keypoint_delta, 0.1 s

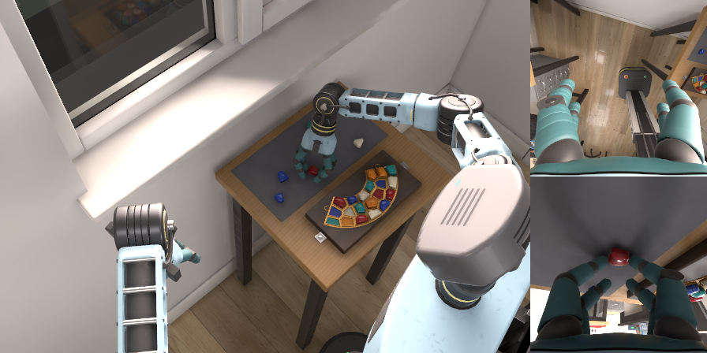R 145 1343 767, -13 91 -38, 94 -1 -34, 26, tips 19 -21 131, 19 21 131, -19 18 131, -19 -19 131. L -157 977 341, 0 100 0, 58 0 81, 112, tips 19 66 131, 19 -66 131, -19 -66 131, -19 66 131. Base. Camera 1366, 2 87 49, 100 -2 0

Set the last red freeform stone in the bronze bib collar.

R500500500515499494484500506t500502499i500495498m500498499r500503499 L500500500 B500500500
